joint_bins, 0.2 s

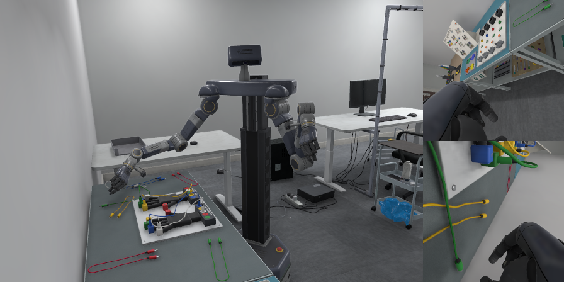R joints 57 44 -53 54 78 -33 -119, 666 -452 833, 69 -45 -57, 55 84 -1, 11, tips 15 29 124, 15 65 125, 7 43 74, -10 40 66, -21 39 60. L joints 72 34 -21 127 30 -112 -38, 339 466 1030, 3 43 -90, -100 5 -1, 12, tips 15 -28 124, 15 -66 125, 7 -44 74, -10 -40 66, -22 -39 59. Torso joints 580. Base. Camera 1618 767 1451, -82 -52 -25, -53 85 -4

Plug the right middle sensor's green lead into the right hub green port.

109 133 144 93 162 129 81 27 128 128 128 128 128 128 128 128 128 128 128 128 128 128 128 136 132 125 142 141 125 113 32 128 128 128 128 128 128 128 128 128 128 128 128 128 128 128 128 128 128 128
